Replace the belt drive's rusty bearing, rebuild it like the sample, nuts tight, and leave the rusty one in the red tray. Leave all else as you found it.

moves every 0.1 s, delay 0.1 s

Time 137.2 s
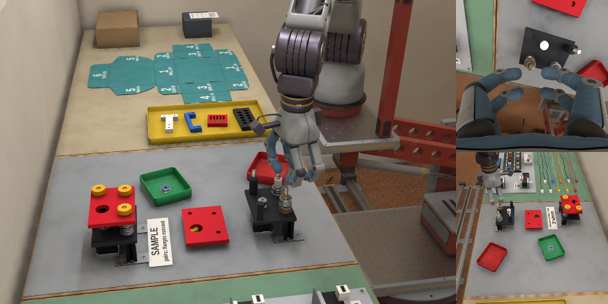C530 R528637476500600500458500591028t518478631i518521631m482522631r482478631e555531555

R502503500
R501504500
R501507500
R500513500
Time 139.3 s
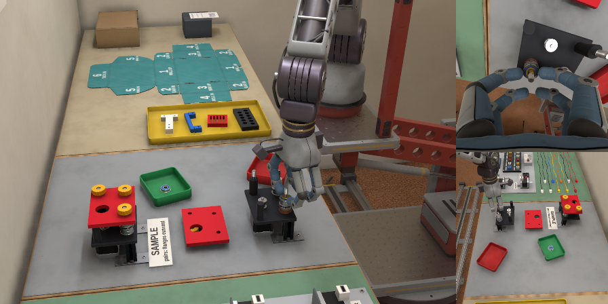C530 R530649476500600500458500591022t518480631i518517631m482512631r482488631e554534550

Rm500495500r500505500
Rm500495500r500505500
Rt500503500i500499500m500499500r500501500
Rt500505499i500496498m500497498r500503498
Rt500506498i500494497m500496496r500504496
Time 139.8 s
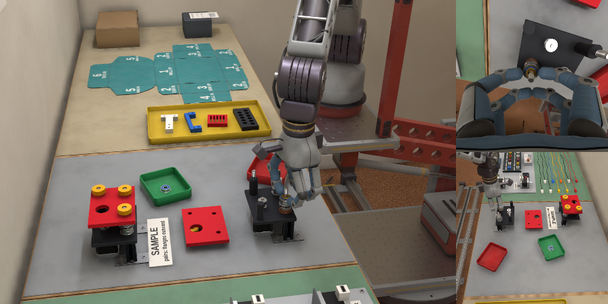C530 R530649476500600500458500591021t518480631i518517631m482507631r482493631e554534550

Rr500504497
Rt500505499i500493498m500495498r500505498
Rt500504499
hold
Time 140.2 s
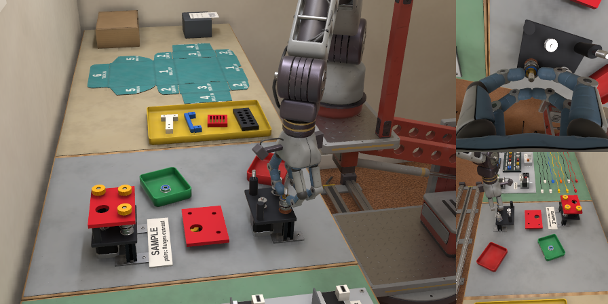C530 R530649476500600500458500591017t518483630i518516630m482506629r482494629e554534551

hold
hold
hold
hold
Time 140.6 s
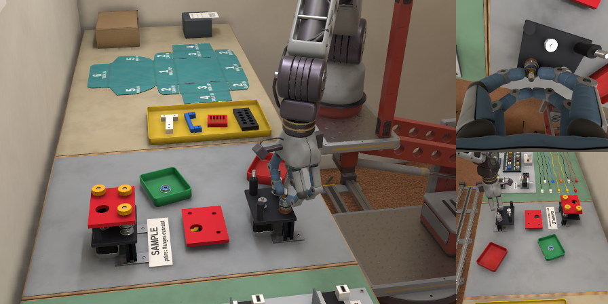C530 R530649476500600500458500591017t518483631i518516631m482506630r482494630e554534551

hold
hold
hold
hold
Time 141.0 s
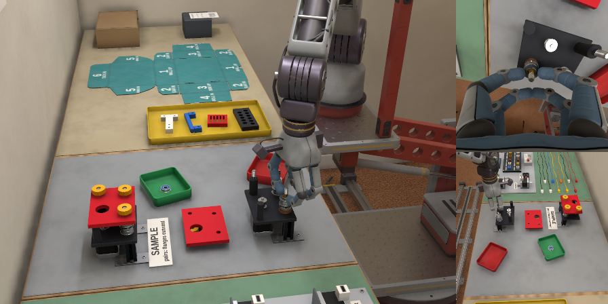C530 R530649476500600500458500591017t518483631i518516631m482506630r482494630e554534551

hold
hold
hold
hold
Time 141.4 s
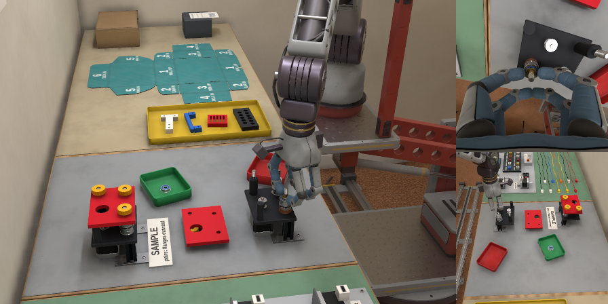C530 R530649476500600500458500591017t518483631i518516631m482506630r482494630e554534551

hold
hold
hold
hold
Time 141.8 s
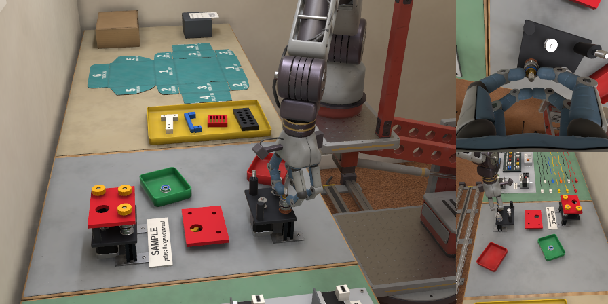C530 R530649476500600500458500591017t518483631i518516631m482506630r482494630e554534551

hold
R500498500
R500493500
R500485500
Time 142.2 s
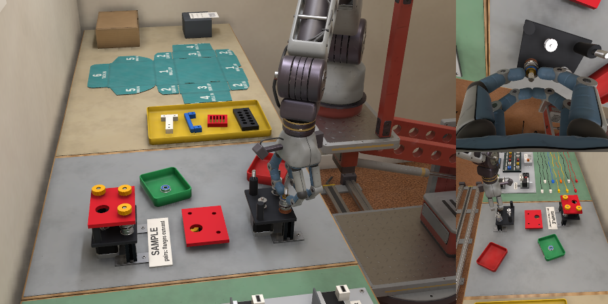C530 R530649476500600500458500591017t518483631i518516631m482506630r482494630e554534551

R500480500
R500482500
R500488499
R500493500
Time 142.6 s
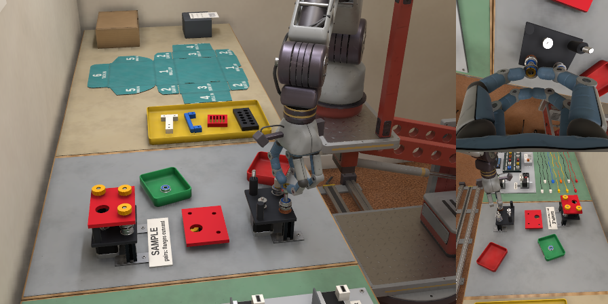C530 R530642476500600500458500591017t518483631i518516631m482506630r482494630e555532553

R500495501
R499494506
R498493513
R496495522
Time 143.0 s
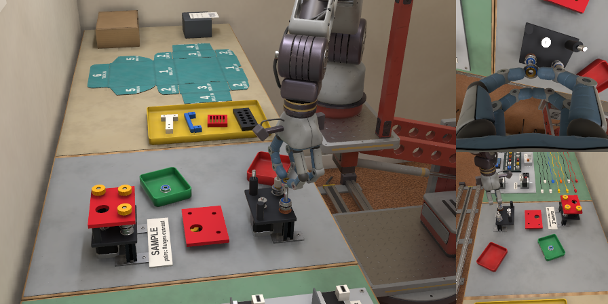C530 R530639476500600500458500591017t518483631i518516631m482506630r482494630e556530555

R496498528
R496501529500501500500
R497503525
R498506515
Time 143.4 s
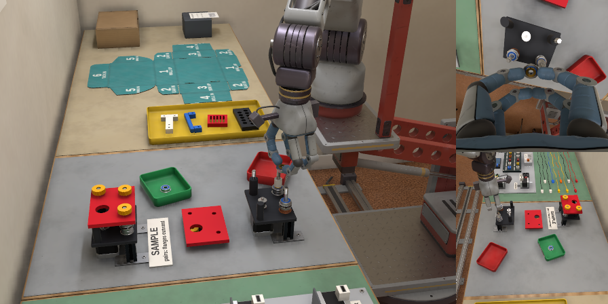C530 R528638488500600500459500591017t518483631i518516631m482506630r482494630e556525563

R499507507501500500500
hold
hold
hold
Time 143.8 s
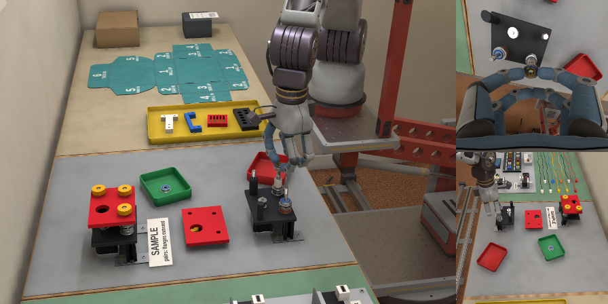C530 R527640492500600500459500591017t518483631i518516631m482506630r482494630e556525564

R500501500500501500500
R500503500500502500500
R500503500500503500500
R500503500
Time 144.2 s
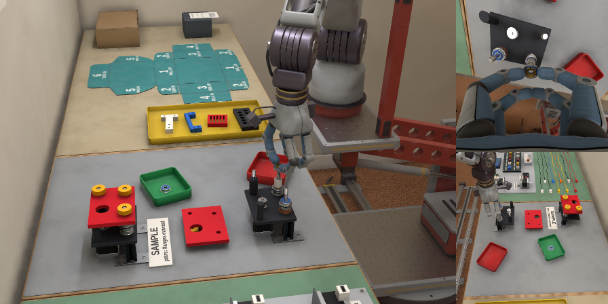C530 R527641492500600500461500592017t518483631i518516631m482506630r482494630e556525564

R500502500
R500503500
R500503500
R500503500
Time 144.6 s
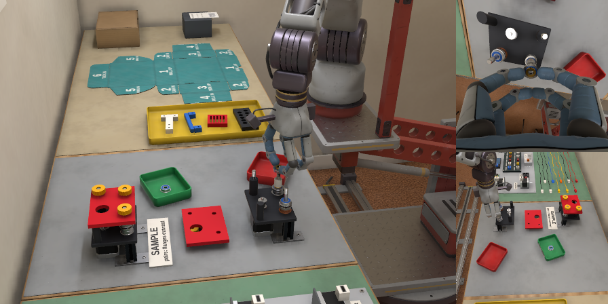C530 R527642492500600500462500593017t518483631i518516631m482506630r482494630e555525564

hold
R500501500
hold
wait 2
R500503500
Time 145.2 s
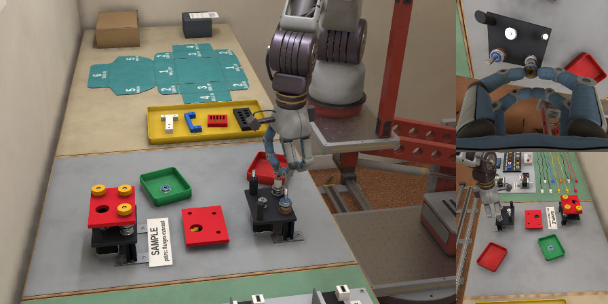C530 R527643492500600500462500593017t518483631i518516631m482506630r482494630e555525563

R500507500
R500509500
R500508500t500503498i500495498m500497498r500503498
R500506500t500501499i500498499m500499499r500501499
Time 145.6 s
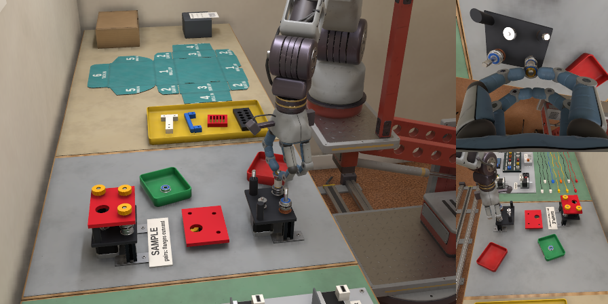C530 R527645492500600500462500593017t518483631i518516631m482506630r482494630e555526562

Rt500499500i500501500m500501500r500499500
hold
Rt500499500i500501500m500501500r500499500
Rt500498500i500502500m500501500r500499500
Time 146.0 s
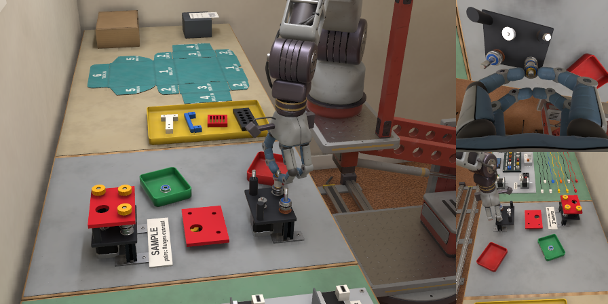C530 R527646492500600500462500593019t518482631i518517631m482507631r482493630e555527561

Rt500496500i500504500m500503500r500497500
Rt500494500i500507500m500508500r500492500
Rm500513500r500487500
Rt500498500
Rt500501500i500501500
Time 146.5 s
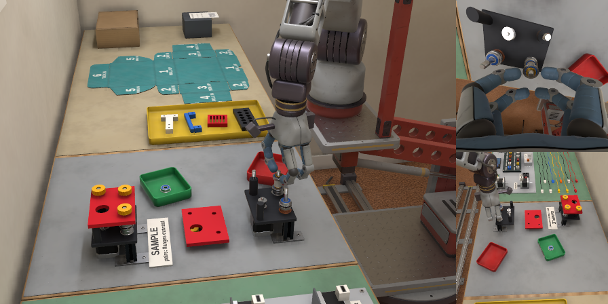C530 R527646492500600500462500593030t518476631i518522631m482514630r482486630e555527561

Rt500502500i500498500
Rt500502500
Rm500501500
hold
hold
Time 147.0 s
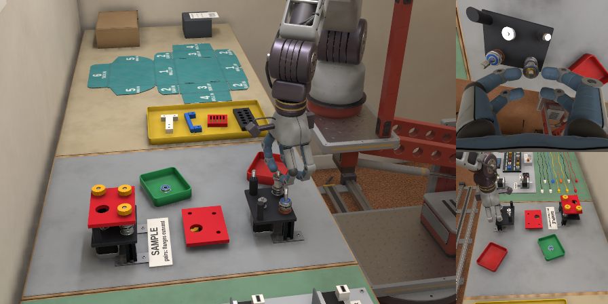C530 R527646492500600500462500593028t518478631i518522631m482521631r482479630e555527561

R500491500
R500483500500498500500
R500482496499489500500
R499488493500478500500
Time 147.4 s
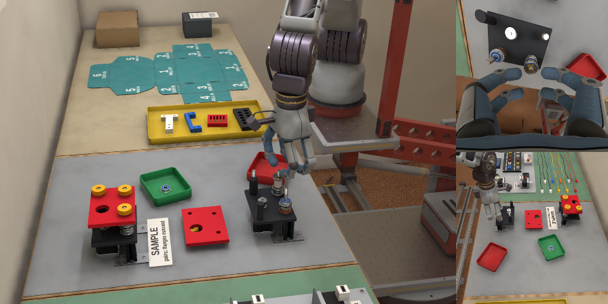C530 R527642492500600500459500591027t518478631i518521631m482522631r482479630e555525563

R499493490500469500500
R499496488500464499500
R499498487500462499500
R498500486500462500500
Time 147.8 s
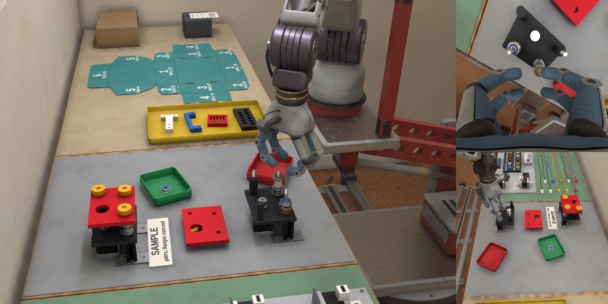C530 R527639487500600500423500563027t518478631i518521631m482522631r482479630e555526562

R497502486500462500500
R497503485500463500500
R497506486500467500500
R498511488500472499500
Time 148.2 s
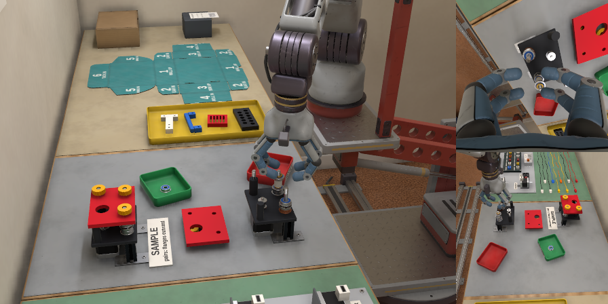C530 R526640481500600500401500514027t518478631i518521631m482522631r482479630e554529558

R498521493500483499500
R499529498
R500525500
R501517500t500502500i500498500m500498500r500502500
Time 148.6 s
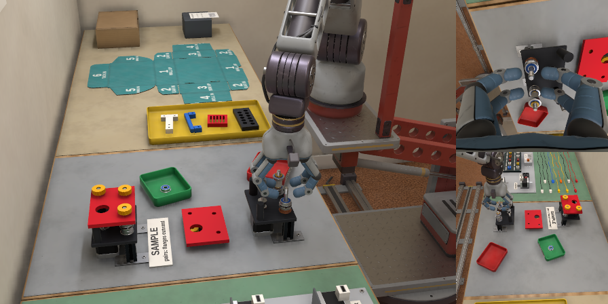C530 R525649479500600501400500493027t518478631i518521631m482522631r482479630e552534552

R501508500t500505500i500495500m500495500r500505500
R500503500i500495500
Rt500504500i500494500m500495500r500505500
Rt500498500i500500499m500495500r500505500
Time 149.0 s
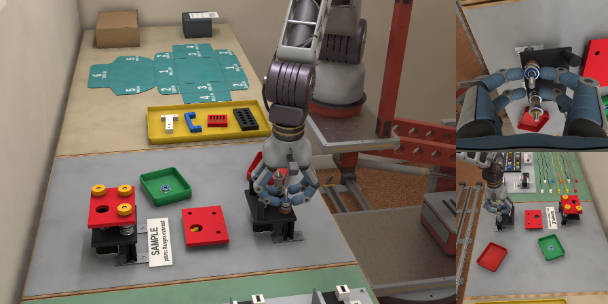C530 R525652478500600500400500494020t518482631i518518631m482518631r482483630e552535550

Ri500500499m500495500r500505500
Rm500495500r500505500
Rm500495500r500505500
Rm500495500r500505500
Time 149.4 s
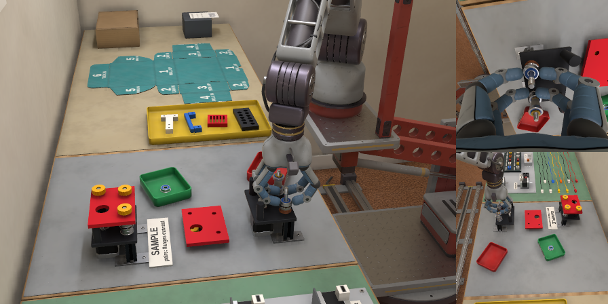C530 R525652478500600500400500494022t518480631i518518631m482512631r482488631e552535550

Rm500495500r500505500
Rm500495500r500505500
Rt500504499i500498499m500499499r500501499
Rt500506498i500494498m500496497r500504497
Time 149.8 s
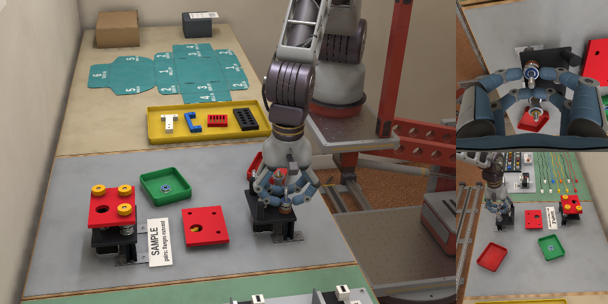C530 R525652478500600500400500494022t518480631i518518631m482507631r482493631e552535550

Rt500508497i500491496m500493495r500507495
Rt500506498i500492497r500506497
Rt500504499i500494498m500496498r500504498
hold
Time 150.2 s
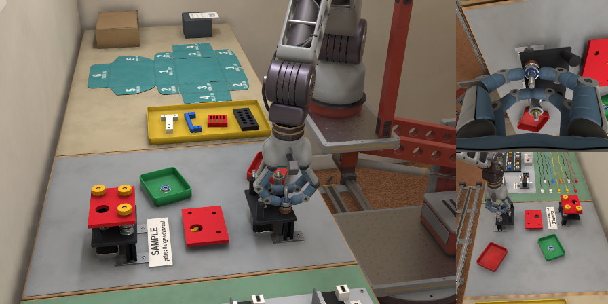C530 R525652478500600500400500494018t518483631i518517631m482506630r482494629e552535550

hold
R500499500
R500495500
R500489500
R500484500
R500482500
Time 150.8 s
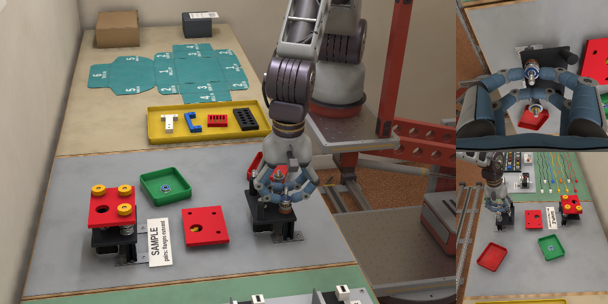C530 R525650478500600500400500494018t518483631i518517631m482506630r482494629e552534551

R500482500
R500486500
R500491500
R500494500
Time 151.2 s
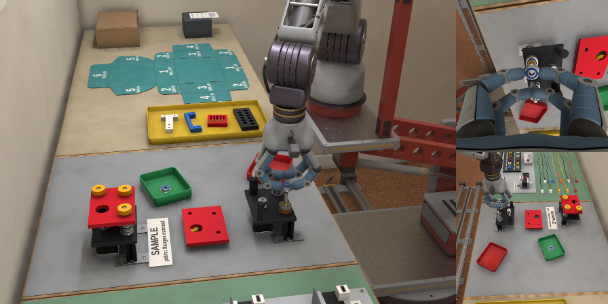C530 R525643479500600500400500494018t518483631i518517631m482506630r482494629e553532554

R500495501500501500500
R499494506500505500500
R499493513500511500500
R500495521500520501500
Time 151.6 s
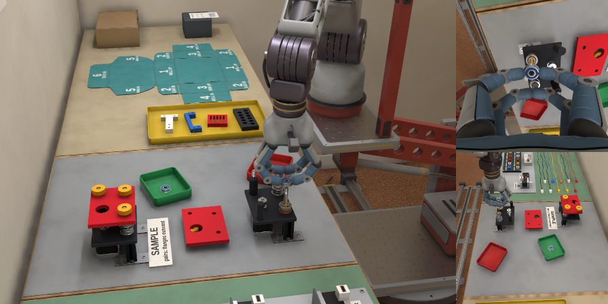C530 R525640480500600500400500497018t518483631i518517631m482506630r482494629e554530556

R500498528500527501500
R500502528500526500500
R499504524500521500500
R499506514500513500500
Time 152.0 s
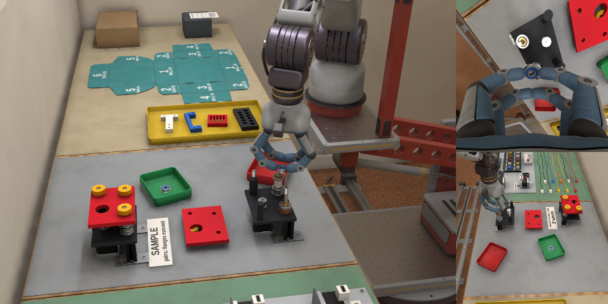C530 R525639490500600500405500530018t518483631i518517631m482506630r482494629e555525563

R500506507500506500500
R500505502501502500500
hold
R500500499500500500500
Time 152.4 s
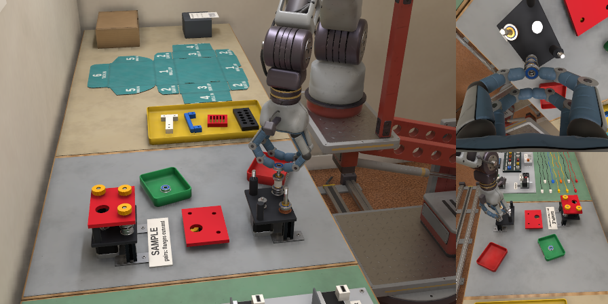C530 R525641494500600500409500542018t518483631i518517631m482506630r482494629e555524565

hold
R500500500
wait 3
R500501500
hold
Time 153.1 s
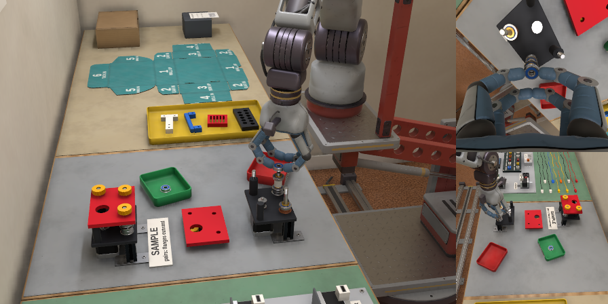C530 R525642494500600500409500542018t518483631i518517631m482506630r482494629e555525565

hold
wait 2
R500501501500499500500
R500502501
R500503500500499500500
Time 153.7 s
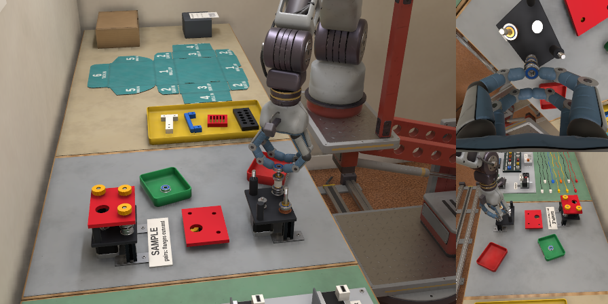C530 R525642494500600500409500541018t518483631i518517631m482506630r482494629e555525565

hold
R501502500
R500502500
R500503500
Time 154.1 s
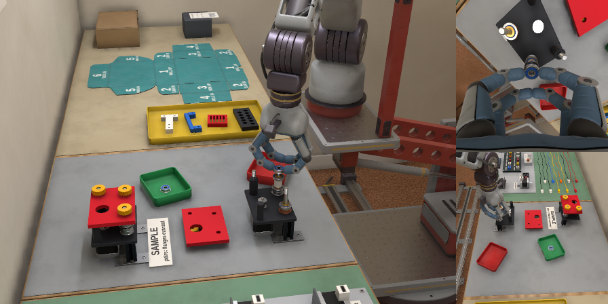C530 R525643494500600500409500540018t518483631i518517631m482506630r482494629e554525564

R500502500
hold
hold
R500503500
R500505500t500503499i500495498m500497499r500503499
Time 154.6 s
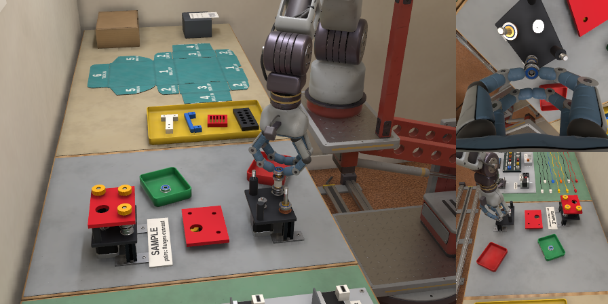C530 R525644494500600500409500540018t518483631i518517631m482506630r482494629e554525564

R500504500t500501499i500498499m500499499r500501499
Rt500499500i500501500m500501500r500499500
hold
Rt500499500i500501500m500501500r500499500
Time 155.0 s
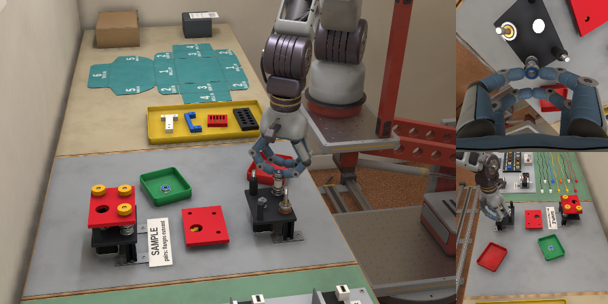C530 R525645494500600500409500540019t518483631i518517631m482507630r482493630e554526563

Rt500499500i500501500m500501500r500499500
Rt500497500i500503500m500503500r500497500
Rt500494500i500506500m500509500r500491500
Ri500506499m500513500r500487500
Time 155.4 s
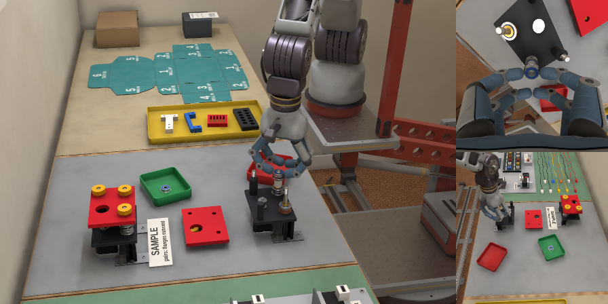C530 R525645494500600500409500540024t518480631i518520631m482509630r482491630e554526563

Rt500498500i500504500r500489501
Rt500501500i500501500
Ri500498500
hold
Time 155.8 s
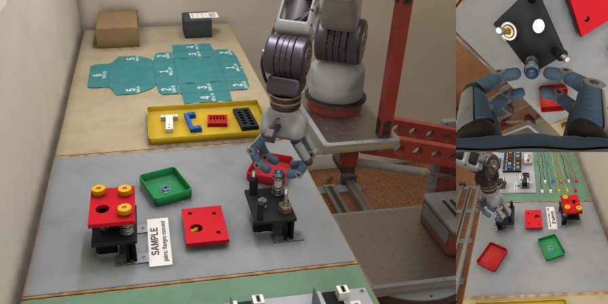C530 R525645494500600500409500540032t518477631i518525631m482520630r482480630e554526563

Rt500501500i500497500r500499500
hold
Ri500499500
hold
R500499500
R500494500
R499488500500496500500
R497487498500479500500
